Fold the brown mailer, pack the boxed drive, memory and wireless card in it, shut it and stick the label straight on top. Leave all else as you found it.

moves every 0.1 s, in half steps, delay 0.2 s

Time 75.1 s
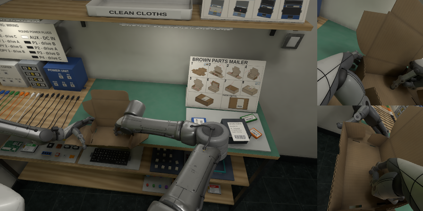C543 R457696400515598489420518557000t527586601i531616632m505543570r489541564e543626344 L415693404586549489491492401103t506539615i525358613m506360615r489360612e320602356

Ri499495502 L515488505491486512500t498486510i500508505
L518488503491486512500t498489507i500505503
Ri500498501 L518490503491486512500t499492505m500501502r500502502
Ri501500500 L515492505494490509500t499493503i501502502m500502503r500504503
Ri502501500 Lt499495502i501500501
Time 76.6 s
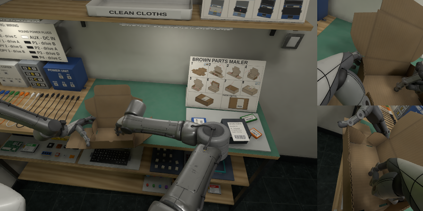C543 R458695400515598489421519558000t527586601i530611633m505543570r489541564e543625343 L418691404581558490502481402103t506539614i524359613m506359614r489361612e334588361

Ri506513495 L520500502498490501500
Ri506514495 L521502503501488502500i501501501r500501501e551484518
Ri506514494 L518504503501488502500t500496503i501504503m500501501r500505504e558482518
Ri507515494 L515504502504492502500t499495504r500506506e557484516
Ri507516493 L515506502504492502500t499495504i502505504e557486516
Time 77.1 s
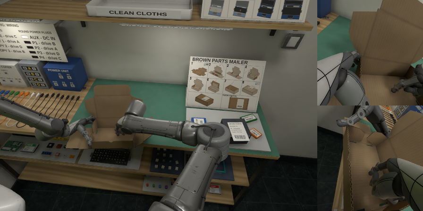C543 R459695400515598489421519558000t527586601i530613633m505543570r489541564e543625343 L421690404581558494509478403103t506540614i523356611m506359613r489359610e341583363

Ri507516493 L513506501503494501500t499495504r500502502e559488515
Ri505513494 L511506503503496501500t499495503e542496511
Ri503508496
Ri502507496
Ri501503498 Lt499495504
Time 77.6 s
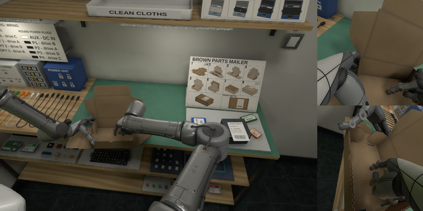C543 R459696400515598488421519558000t527586601i535629627m505543570r489541564e543626344 L422690405581559499515478404103t506539614i523358612m506360614r489364615e351579365

Ri500499500 L506504499t499495504
Ri499498501 L505504497506500501500t499495503e518502506
Ri498497502 L503502493t499495503e529494505
Ri498495503 L502500492505498504500t499495503e536492506
Ri497494504 L502500492t499495503i501503502m500502501r500501501e536492506
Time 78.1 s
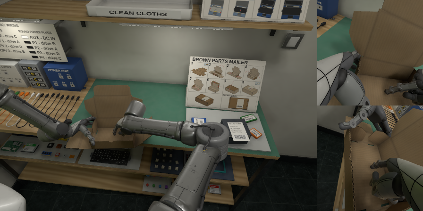C543 R458697400516598488421520557000t527586601i535631625m505543570r489541564e543626344 L422690405581559500516478404103t506539614i523359613m506360614r489364615e353578365

Ri497492504 L500500496504498502500t499496503i501504503m500502502r500502502e534494505
Ri497491505 L501500497504498502500t499496503i501504503m500502502e528496504
Ri496489505 L500500496t499496503m500502502e525496503
Ri496488505 L500498496504498502500e523498502
Ri496488505 L500498496t499496502i501502502r500501501e523498502
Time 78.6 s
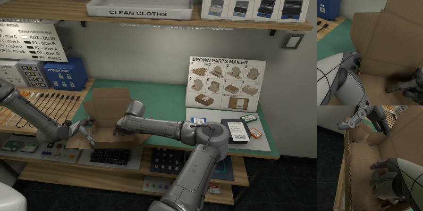C543 R458697400516598488420520557000t527586601i534630626m505543570r489541564e543626344 L421690403579561502518479404103t506537616i524362615m506362616r489366617e360574365

Ri496485506 L498498497e523496502
Ri495482507 Lt499497502i501502502m500501501r500501501e515500502
Ri495480508 Lt499497503i501503503m500502502r500502501
Ri495479508 Lt499497502
Ri495478508 Lt499497502i500503502
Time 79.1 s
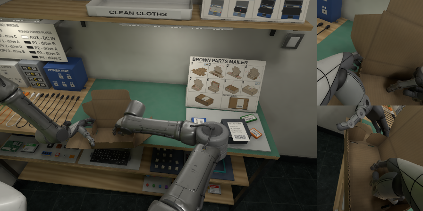C543 R457697400515598488420519557000t527586601i533628626m505543570r489541564e542626344 L421689403579561503519480404103t506535617i524363617m506363617r489367618e364573365

Ri495477508 L502500499501500502500t499497502r500501501
Ri495476508 Lt499496502m500502501
Ri495475508 L504500500503502501500t499496502
Ri495474508 L506500501502506499500t499494503i500504503m500504503r500502502
Ri496476507 L506502501502508499500t499495503
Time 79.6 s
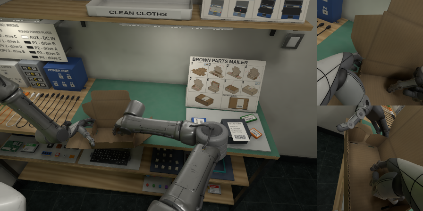C543 R457696400515598489420519557000t527586601i532626628m505543570r489541564e542626344 L420689403578562503519480404103t506534618i524364618m506364618r489369619e364573365

Ri496475507 L506502501502508499500t499495502
Ri497475506 Lt499496502i501503502
Ri497474506 L506502499503504501500t499497502
Lt498497501
Ri497475506 Lt498497502m501502501
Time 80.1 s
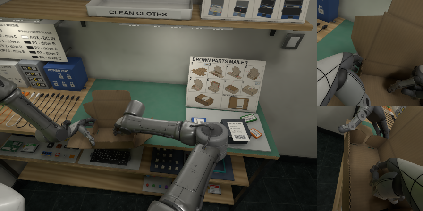C543 R457696400515598489420519557000t527586601i531621630m505543570r489541564e542626344 L421689403579561500516480403103t507531620i523366620m506366620r489371621e363573365

L502504496t498497502
Ri496475506 Lt498497502
Lt498497501i501502501
Lt498498501
Lt498497501
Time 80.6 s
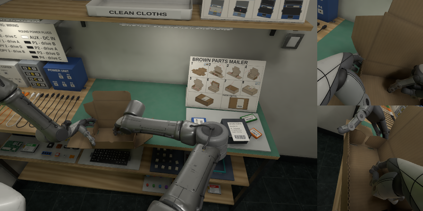C543 R457696400515598489420518557000t527586601i531619631m505543570r489541564e542626344 L421689403579561500515480403103t506531620i524366620m507366620r489371621e363573365

Lt498497501
Lt498498501i501501501
Ri497475506 L503504501t499499500m500501500
L504506502t500500499i500500499m500499500
L507508503502502499500t500500499i500499499m500499499r500499499
L508510505t500501500i500499499m500498499r500498499
L506510506503500498500i500499499m500499498r500498498
L506510506503500498500t500502499i500498498m500497497r500496497
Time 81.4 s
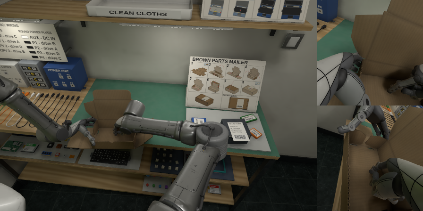C543 R457696400515598489420518557000t527586601i531618631m505543570r489541564e542626344 L422689403579561499515480403103t506534618i524364618m507364620r489370621e363574365

L507508503503504498500t500503498i500494494m500494494r500492493
Ri497477505 L509508499503506498500t500503497i501493493m500494494r500492492
L509506499504506500500i501495494r500492492
L509506499504506500500t500501499i502497497r500494494
L510504501504508500500
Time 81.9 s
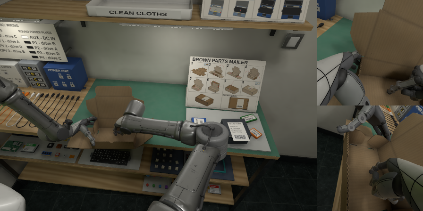C543 R457696400515598489420518557000t527586601i531618632m505543570r489541564e542626344 L423690404580560497513479403103t506540614i524357611m507358613r489362613e361575366

L509504499504508500500t500499500i502501501m500502502r500502502
Ri497478504 L506502499t500497502i502503503m500505505r500505505
Ri498480504 L503500498506502501500
L502498496507500503500i502503504m500505505r500505505
Ri498481504 L500498496505500504500t501495504m500506506r500506505
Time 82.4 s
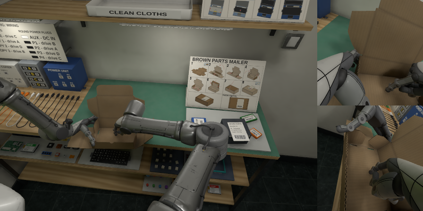C543 R457696400514598489420518557000t527586601i531616632m505543570r489541564e543626344 L423690404580560494509478403103t506539614i523355609m507360615r489361612e360575366

Ri498482504 L500498496504500502500t501492507i502502502m499500500r500509507
Lt501489510m500500498r500510508
Ri497483504 L501500497504500500500t501488510
L501500497t499494505i502504503m500506504r500499498
Ri498484503 L502502496503498501500t498503496m500508505r500498497
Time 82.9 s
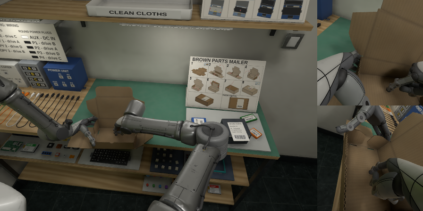C543 R457696400514598489420518557000t527586601i531616632m505543570r489541564e543626344 L423690403579561495511479403103t506534620i523357612m506362617r489368620e361574365

L502502496t498504494
Ri498485503 Lt498499498i501505504m500511506r500501500
Ri498483504 L503502498503500501500t499493503m499509506r500501501
Ri497483504 Lt499492505
Lt498492505i501501501
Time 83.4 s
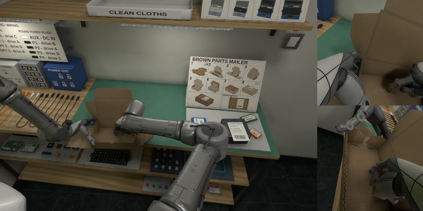C543 R457696400515598489420518557000t527586601i531617631m505543570r489541564e543626344 L422689403579561497512480403103t506536617i523362615m507365620r488368618e362574365

Lt498492505m500508503r500501501
Ri498484504 Lt498491505m500509503r500502501
Lt498490506i501503502m500511504
Lt498490505r500502501
L505504497t497491504i501503502m499512504
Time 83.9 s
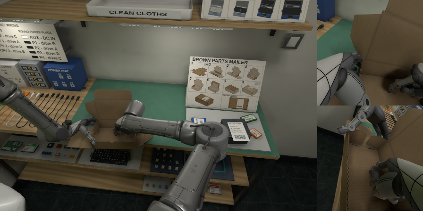C543 R457696400515598489420518557000t527586601i531617631m505543570r489541564e543626344 L422689403579561498513480403103t507531621i523364617m507366622r489369620e362573365

Ri498485505 Lt497490505i501503502m499512504
Lt497490505r500501501
Ri498486505 Lt497489505m500513505
Ri498487504 Lt496489505i502502502m500514505r500501501
Lt496488505i502503502r500502501
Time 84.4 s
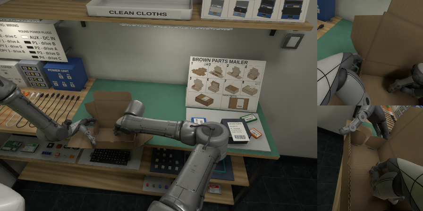C543 R457696400515598489420518557000t527586601i531617632m505543570r489541564e543626344 L422689403579561498513480403103t507528623i523367619m507367623r489371621e362573365

Ri499487504 Lt496487506m499515505r500502501
Lt496486505r500502501
Ri499486503 Lt496485506m499516505r500502501
Ri498485503 Lt495484506i502503502
Ri498486503 Lt495484506i502503501m499517504
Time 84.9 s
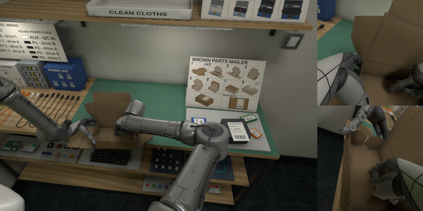C543 R457696400515598489420518557000t527586601i531617632m505543570r489541564e543626344 L422689403579561498513480403103t507526624i523368620m507367623r489374622e362573365

Ri499488503 Lt495483507m499517505r500501501
Ri499489503 Lt495482507m499518505
Lt494481506i502503502m499520505r500502501
Ri499489503 Lt494479506i502506504m499522507r500504502
Ri499489503 Lt494477506i502508505m499523507r500504502
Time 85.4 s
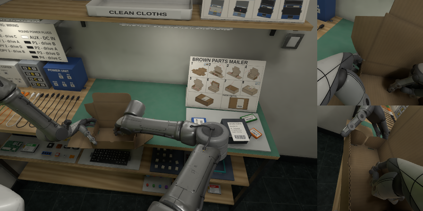C543 R457696400515598489420518557000t527586601i531617631m505543570r489541564e543626344 L422689403579561498513480403103t507521628i523370620m507368624r489375623e363573365

Lt493475506m499523507r500504502
Ri499490503 Lt493474506m499523506r501504502
Lt493473506i502506503m499524506r501505502
Lt493472506m498525506r501506503
Lt492471506i502507503r501507503
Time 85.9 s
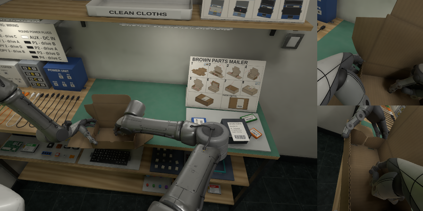C543 R457696400515598489420518557000t527586601i531617631m505543570r489541564e543626344 L422689403579562500514481403103t508520628i523373623m508370626r489378625e363573365

R506516494493496488500 L507504500t492470506m498526506r501508503
R506508494493492488500i499491503 Lt492470506r501509503
R504500495494490490500 L506502501t491469506m498527505r501510504
R502492496495490492500 Lt491467506i501507503r500510504
R502464496496492493500i501493502 L502500499t491466506m497527505r501507503
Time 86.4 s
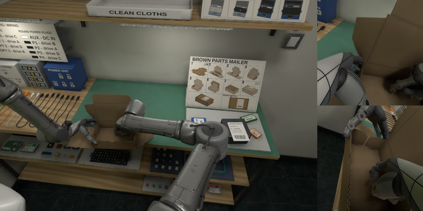C543 R458695400517598489419520555000t527586601i529617632m505543570r489541564e542624344 L422689403579562500514482403103t508520628i524374624m509371627r489379626e363573365

R501428494i501495501 Lt491465506i500508503r501504501
R503402493i501506498e500436504 Lt491466506m496528505r502503501
R505398492i501509497e503434501 Lt491466506e497504502
R517412494503496505500 Lt491467506m496529505r502504502
R532432492507488515500i500504499 Lt491467506
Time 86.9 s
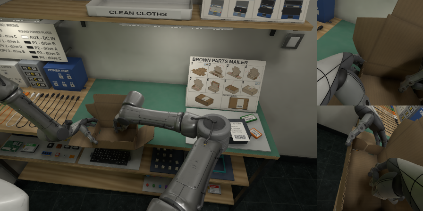C543 R459681400520597488417523551000t527586601i531612633m505543570r489541564e543612345 L422689404579562498513481403103t508519628i525374624m509371627r488380627e362573365

R549452491509484525500 Lt490467506r502504501
R556464491509482530500i500501500 Lt490467506
R559470492512482530500 Lt490468506
R559472489512482530500 Lt490468506
R559472489513482532500 Lt490468505r503504501
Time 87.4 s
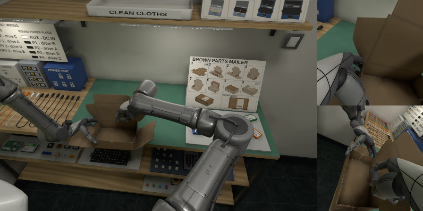C543 R468666398504600497409505542000t527586601i531618631m505543570r489541564e558611332 L422689403579562498512481403103t508519628i525374624m509371627r489380627e362573365

R559474492512482530500 Lt490468506m495530505
R542482495509486522500 Lt490468506
R520492497 Lt490468506
Lt490468506
Lt491468506i499508503
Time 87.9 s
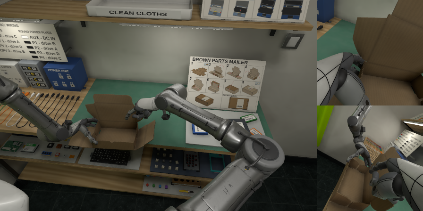C543 R480660397480598506406479527000t527586601i531619631m505543570r489541564e568615320 L423689403579562498512481403103t508519628i525374624m509371627r489380627e362573365

Lt491468506
Rt499496505i499500500m501500501 Lt491468506r503503501
Rt495479521i498498502m500498515r500497508 Lt491468506
Rt489451533i495496503m500517548r499502537 Lt491468506
Rt485425529i495494503m500546562r499531562 Lt491468506m495530505
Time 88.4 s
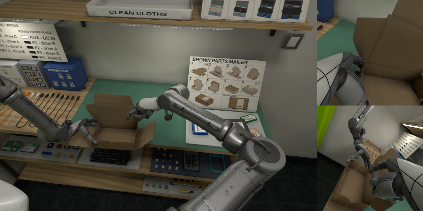C543 R480660397480598506406479528000t527585604i531619631m506543571r489541564e568615321 L423689403579562498512481403103t508519628i525374624m509371627r489380627e362573365

Rt487428513i496495502m501568547r500571557 Lt491468506
Rt492448499m501554518r501563531 Lt491468506
Rm501529502 Lt491468506
Rm500510499r500517498 Lt491468506
Rt500499500i500499501m500499500r500504498 Lt491469506m495529505
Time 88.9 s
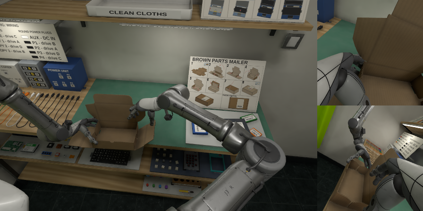C543 R480660397480598506406479528098t510496635i525613635m506606636r489601633e568615321 L423689403579562498512481403103t508520628i525374624m509371627r489380627e362573365

R508502497501498502500t501505501i500495501m500493500r500498499e503500498 L499500506499502498500t491473506i499505502m495527505
R522508498501496506500t501508500i500492500m500490500r500490500 L501500516499506498500t491477505i499504501
R534510498501494509500t502510500i500491500m500489500r500490500 L501500525t491479505i499503501
R537512498501494509500t502510500i500494499m500489500r500489500 L502500529498506501500t491480505i499502501m495526505
R537514498500494507500t502510500i500494499m500489500r500489500 L501502521t491481505
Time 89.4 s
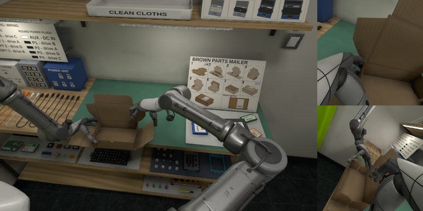C543 R483661397477597506406476526090t510497634i525605637m506603635r489602632e570617318 L423689405579561496510482402103t508520628i524375624m509371628r489381628e361574365

R535514499501492506500t502510500i500492500m500489500r500489500 Lt491481505i500501500m495524505
R535512499503492508500t502510500i500490500m500489500r500490500 L500502500499500498500t491481505
R535514499501494509500t502511500i500489500m500495500r500495500 Lt491481505i500500499m495523504r502501500
R534514498500494507500t501504500i500489500m500495500r500496500 Lt491481505m495522504
R534514498500494507500t500503500i500496500m500498500 Lt491481505
